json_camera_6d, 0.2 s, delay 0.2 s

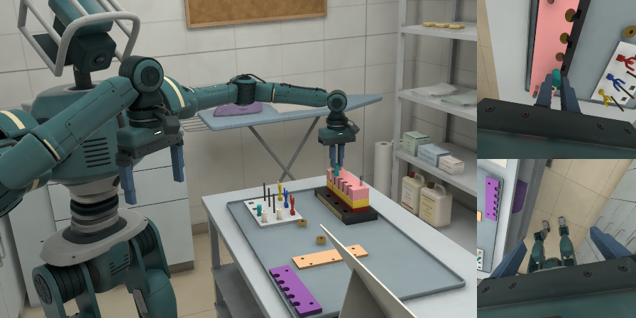R -155 50 924, 6 94 33, -62 30 -73, 110. L 322 13 1624, 6 94 33, -97 13 -21, 15. Base. Camera 1573, -6 -94 -33
{"right": {"position": [-0.155, 0.050, 0.924], "rotation": [0.784, 0.159, -0.601, -0.618, 0.298, -0.727], "gripper": 0.110}, "left": {"position": [0.322, 0.013, 1.624], "rotation": [0.241, 0.310, -0.919, -0.969, 0.133, -0.209], "gripper": 0.015}, "base": [0.000, 0.000, 0.000]}

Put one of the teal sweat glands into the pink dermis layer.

{"right": {"position": [-0.155, 0.050, 0.924], "rotation": [0.784, 0.159, -0.601, -0.618, 0.298, -0.727], "gripper": 0.110}, "left": {"position": [0.323, 0.023, 1.628], "rotation": [0.241, 0.310, -0.919, -0.969, 0.134, -0.209], "gripper": 0.009}, "base": [0.000, 0.000, 0.000]}
